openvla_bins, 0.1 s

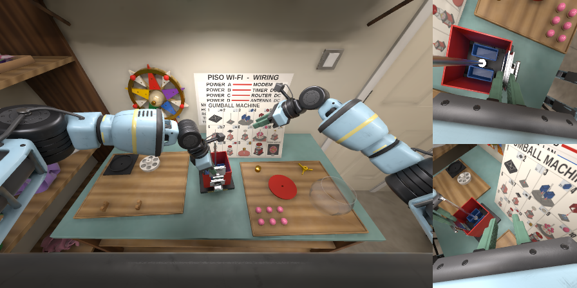R 172 -87 599, -63 26 74, 49 -60 63, 29. L -13 102 578, 34 63 69, 17 68 -71, 10. Base. Head 0 44. Camera 627, 0 -72 -70

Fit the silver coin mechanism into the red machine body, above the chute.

128 128 128 128 128 128 68 128 135 135 128 128 128 0 128 128 128 128 128
